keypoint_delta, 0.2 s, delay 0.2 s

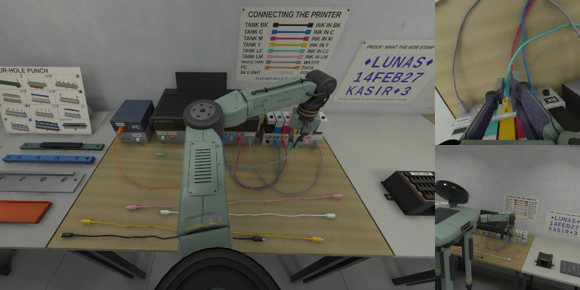R 298 487 490, 0 100 -1, -95 0 30, 11. Base. Head 0 45. Camera 571, 0 71 71, 100 0 0

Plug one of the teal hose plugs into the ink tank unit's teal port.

R556529518490501510509501492 B500500500
